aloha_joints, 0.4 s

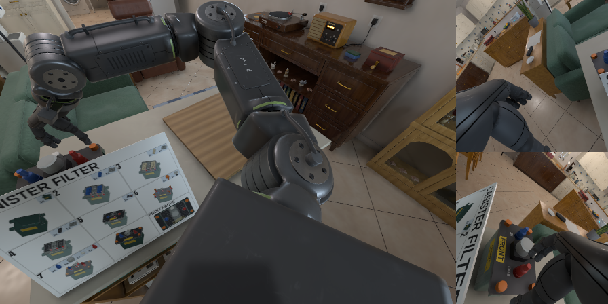R joints 113 48 -105 106 86 -55 32, 554 -137 1104, 1 -1 -100, 87 50 1, 62, tips 12 2 105, 20 76 105, 5 77 105, -8 35 54, -18 33 49. L joints -19 135 37 105 108 -59 44, 514 243 1244, 0 0 -100, -100 0 0, 81, tips 13 10 103, 18 -89 104, 3 -90 105, -11 -90 102, -24 -88 86. Torso joints 745. Base. Head -63 52. Camera 87 -67 1409, 28 -55 -78, -89 -45 0
[-0.336, 2.361, 0.646, 1.838, 1.889, -1.027, 0.775, 1.00, 0.013, 0.010, 0.103, 0.018, -0.089, 0.104, 0.003, -0.090, 0.105, -0.011, -0.090, 0.102, -0.024, -0.088, 0.086, 1.965, 0.836, -1.841, 1.842, 1.493, -0.953, 0.551, 0.77, 0.012, 0.002, 0.105, 0.020, 0.076, 0.105, 0.005, 0.077, 0.105, -0.008, 0.035, 0.054, -0.018, 0.033, 0.049, 0.745, 0.000, 0.000, 0.000, -1.101, 0.901]

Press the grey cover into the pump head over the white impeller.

[-0.336, 2.362, 0.646, 1.839, 1.888, -1.027, 0.776, 1.00, 0.013, 0.010, 0.103, 0.018, -0.089, 0.104, 0.003, -0.090, 0.105, -0.011, -0.090, 0.102, -0.024, -0.088, 0.086, 1.973, 0.859, -1.837, 1.869, 1.502, -0.968, 0.551, 0.77, 0.012, 0.002, 0.105, 0.020, 0.077, 0.105, 0.005, 0.077, 0.105, -0.008, 0.033, 0.055, -0.018, 0.033, 0.050, 0.745, 0.000, 0.000, 0.000, -1.099, 0.901]
